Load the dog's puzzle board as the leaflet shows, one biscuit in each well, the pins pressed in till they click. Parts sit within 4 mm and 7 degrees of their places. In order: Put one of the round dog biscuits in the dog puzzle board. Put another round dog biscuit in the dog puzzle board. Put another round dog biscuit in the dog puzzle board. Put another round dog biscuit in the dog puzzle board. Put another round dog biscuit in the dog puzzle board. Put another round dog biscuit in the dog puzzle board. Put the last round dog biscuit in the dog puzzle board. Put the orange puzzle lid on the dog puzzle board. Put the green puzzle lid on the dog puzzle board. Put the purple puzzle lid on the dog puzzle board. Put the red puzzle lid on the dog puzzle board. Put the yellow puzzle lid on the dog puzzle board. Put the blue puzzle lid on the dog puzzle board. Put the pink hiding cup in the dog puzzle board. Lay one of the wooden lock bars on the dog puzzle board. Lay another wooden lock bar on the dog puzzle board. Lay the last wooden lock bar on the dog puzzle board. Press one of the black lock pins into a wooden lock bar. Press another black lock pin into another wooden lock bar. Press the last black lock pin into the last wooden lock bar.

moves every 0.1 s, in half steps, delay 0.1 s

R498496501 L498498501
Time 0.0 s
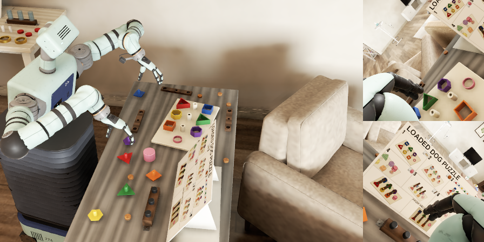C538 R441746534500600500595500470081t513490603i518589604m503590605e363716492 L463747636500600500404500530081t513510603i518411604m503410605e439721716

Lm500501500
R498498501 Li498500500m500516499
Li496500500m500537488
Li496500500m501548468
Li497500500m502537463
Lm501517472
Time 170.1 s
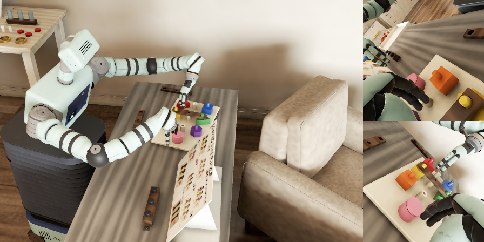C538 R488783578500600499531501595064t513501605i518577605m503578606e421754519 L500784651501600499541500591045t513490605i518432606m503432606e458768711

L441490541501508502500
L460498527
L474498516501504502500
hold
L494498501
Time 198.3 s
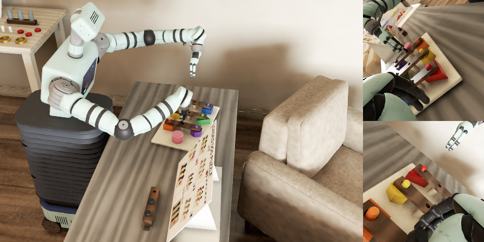C538 R501790622489599497533506594017t512524604i518554605m503553605e440758562 L515783712500600500515500599042t512488604i518434605m503433606e453752753

hold
hold
R496502498502500499500
R496496498503500498500
R498494497507500493500
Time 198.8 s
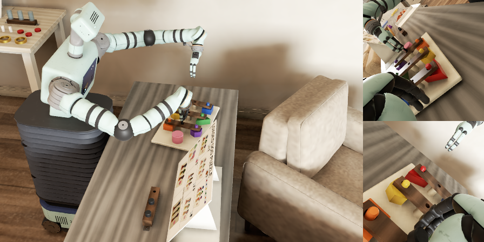C538 R501790622490599498534505594017t512524604i518554605m503554605e440759561 L516783712500600500515500599042t512488604i518434605m503433606e453753753

R495494496512500485500
R493496497512500485500
R494496499510500489500
R497496499506502494500
hold
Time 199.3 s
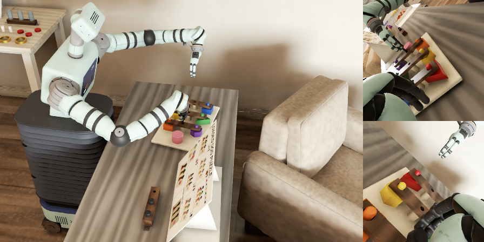C538 R501789622500600507534494594017t512524604i518554605m503554605e436763557 L515783712500600500515500599042t512488604i518434605m503433606e453752754

hold
R497500499
hold
R496500498499498498500
R497502499
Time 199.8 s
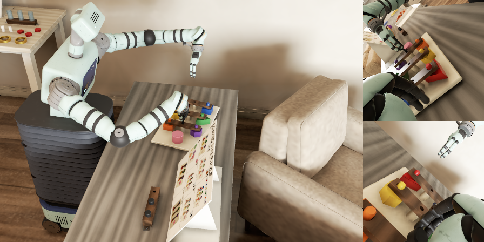C538 R501790622501600506533494594017t512524604i518554605m503554605e436764557 L515783712500600500515500599042t512488604i518434605m503433606e453752754

R497506499
R497508499
R497504499
hold
hold
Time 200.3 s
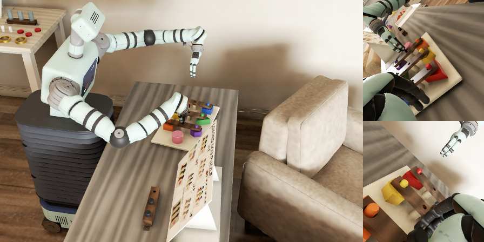C538 R501792622501600506533494594017t512524604i518554605m503554605e435765557 L515783712500600500515500599042t512488604i518434605m503433606e453752754

R497500499t502519494i500487495m501493497
Rt504529487i499480491m501489495
R498502497t504530487i499479491
R499504498t504531486m500489495
R497508499
R497514499
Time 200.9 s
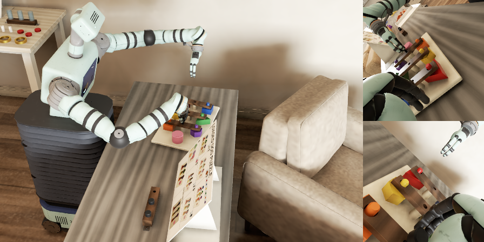C538 R501793622501600506533494594015t512525604i519553605m502553605e435765557 L515783712500600500515500599042t512488604i518434605m503433606e453752753

R497518499
R497516499
R497516499
R499520498
R499522498 L499498498
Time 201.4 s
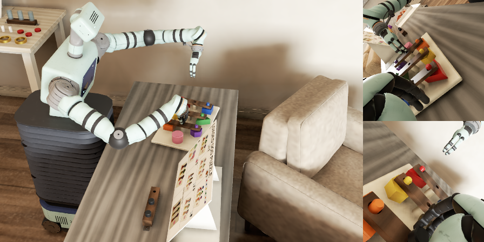C538 R500796622501600507533493594015t511525604i519553605m502552604e435767558 L515783712500600500515500599042t512488604i518434605m503433606e453752753

R499518498
R497504499
R497498499
R499498498
hold
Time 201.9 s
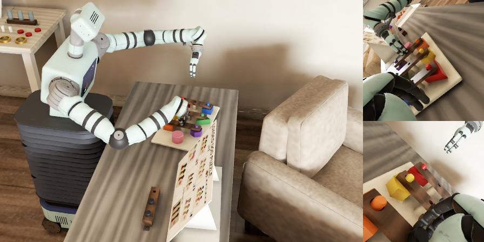C538 R501797622501600506533494594015t511525604i519553605m502553605e435767558 L515783712500600500515500599042t512488604i518434605m503433606e453753753

R496498498t506530486
hold
R497498499t505523491i498484494m501492497
Rt501508498i499494498m501497499
R497496499t500499500i500501500m500501500
Rt500499500m500501500
R496494498t500499500i500501500m500502500
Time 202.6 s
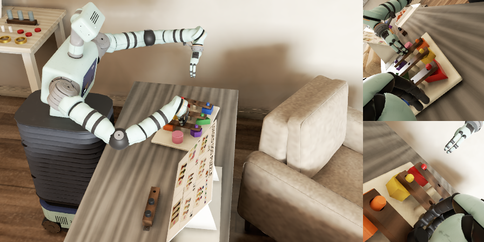C538 R501796622501600506533494594018t512524604i519555605m502554605e435767558 L515783712500600500515500599042t512488604i518434605m503433606e453752754

R497482495t500498500i500502500m500502500
R496470490500502500500t500494500i500505500m500505500
R489466467500504500500t501490500i499511500m500510500
R480470437500504500500t501492500m501509500
R473478411500506500500i499505500m501505500
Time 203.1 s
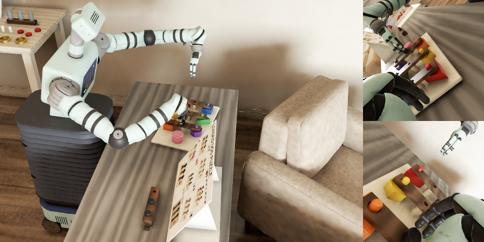C538 R499790615501600506536494593036t512515604i518565605m502564605e432764552 L515783712500600500515500599042t512488604i518434605m503433606e453752754

R468486395498508501500i499500500
R467494389498508501500
R468496386498508501500i500499500
R468498386498508501500
R468498386498508501500
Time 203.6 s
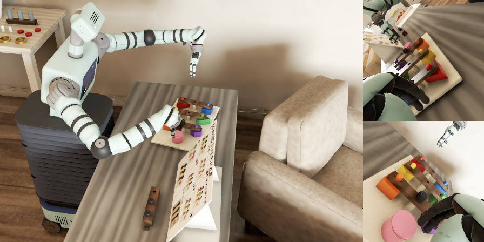C538 R491789585502600505543495590039t512514604i518565605m503565605e416761534 L515783711500600500515500599042t512488604i518434605m503433606e453752754

R468498386497508502500
R466498387497508502500
R466498387498508501500
R469498388498508501500
R469498388497508502500
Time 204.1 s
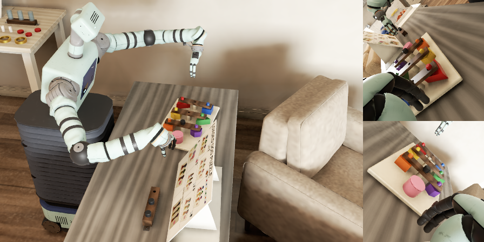C538 R482789554502600503550497587039t512513604i518565605m503565605e401757525 L515783711500600500515500599042t512488604i518434605m503433606e453752754

R469498388497508502500
R467498389498508501500
R467500389498508501500
R469504388497508502500
R469508392497508502500
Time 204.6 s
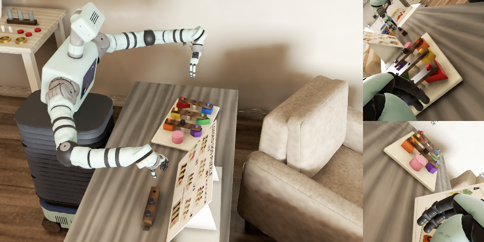C538 R474789522501600502556498583039t512513604i518565605m503565605e394753521 L515783711500600500515500599042t512488604i518434605m503433606e453752753

R473514411497508502500
R479522435
R487522463497504499500
R493518485
R495510496
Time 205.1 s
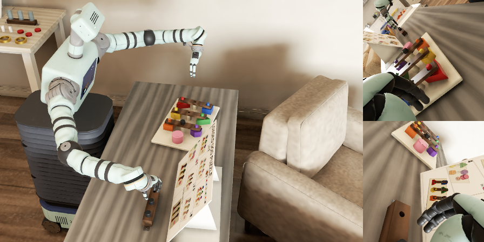C538 R470794507500600501560499580039t512513604i518565605m503565605e395754522 L515783711500600500515500599042t512488604i518434605m503433606e453752753

R498502501498500501500
hold
hold
hold
hold
R498496504
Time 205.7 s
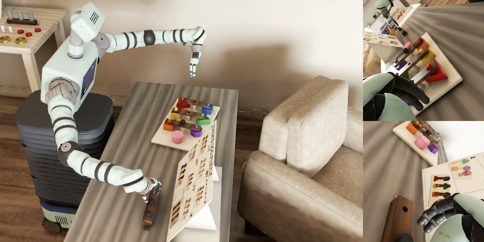C538 R470795506500600500560500580039t512513604i518565605m503565605e395754522 L515783711500600500515500599042t512488604i518434605m503433606e453752753

hold
R498494504
hold
hold
R497498502
R497504502
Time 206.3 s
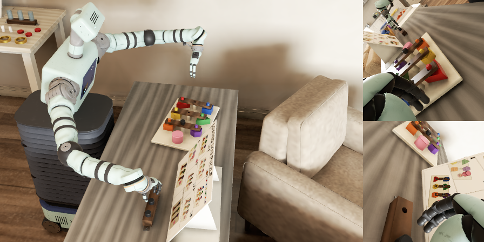C538 R470795507500600500560500580039t512513604i518565605m503565605e395754522 L515783711500600500515500599042t512488604i518434605m503433606e453752753

R497516502t501509499i500494499m500497499
R497524502t500502500i500498500m500498500
R498522504t501507500i500496500m500497500
R498516504t501517496i499489498m501493499
R497512502t500502500i500498500m500499500
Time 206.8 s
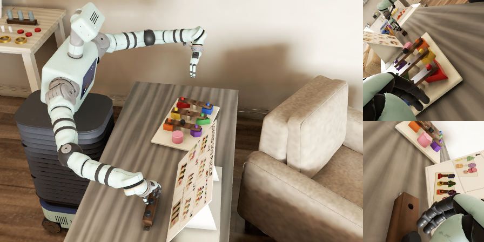C538 R470801507500600500560500580030t513519604i518561605m503562605e395757523 L515783711500600500515500599042t512488604i518434605m503433606e453752753

R498506501t499495501i500502500
R498502501t499490502i500506501
Rt500494501
Rt500498500i500501500
hold
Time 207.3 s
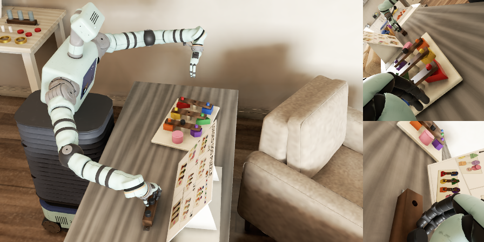C538 R470803507500600500560500580033t512517604i518562605m503562605e395758523 L515783711500600500515500599042t512488604i518434605m503433606e453752753

Rt500506500i500495500m500495500
hold
Ri500496500
Rt500505500i500495500m500495500
Rt500504500i500495500m500495500
Rt500504500m500495500
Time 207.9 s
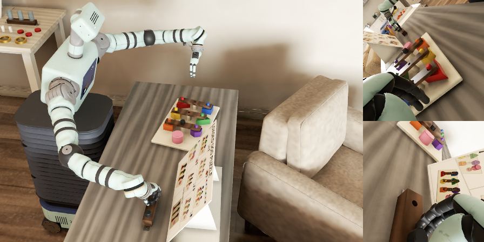C538 R470803507500600500560500580020t513523605i518556605m503555605e395758523 L515783711500600500515500599042t512488604i518434605m503433606e453752753

Rt500502500i500499500m501500500
Rt501507498i500497499m500499499
Rt501512496i500494498m500498498
Rt501513496i500493497m500496498
R498488504i500491497m500495498
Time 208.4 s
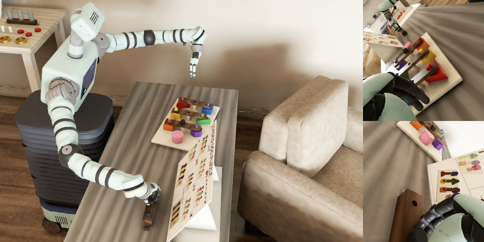C538 R470803507500600500560500580018t513525604i518555605m503555605e395758523 L515783711500600500515500599042t512488604i518434605m503433606e453752753

R498472504
R498452504i499492498
R499432506t501512497
R505416523
R514410550500498500500
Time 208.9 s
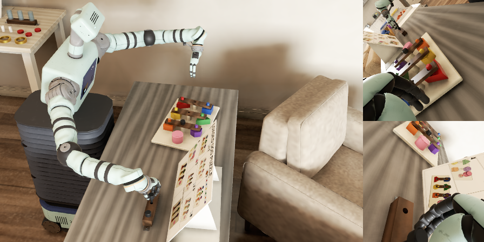C538 R470791508500600500560500580017t513525604i518555605m503554605e394751521 L515783711500600500515500599042t512488604i518434605m503433606e453752753

R526422573
R539448591502498499500
R551472602502496499500
R558486605
R559494604502498499500
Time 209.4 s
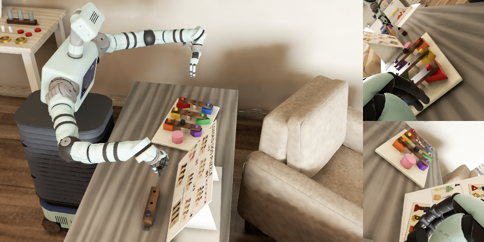C538 R482776533500600500558501582017t513525604i517555605m503554605e401749523 L515783711500600500515500599042t512488604i518434605m503433606e453752753

R561496603502498499500
R559496604502498499500
R556498606
R551498610501498497500
R545498611499496498500
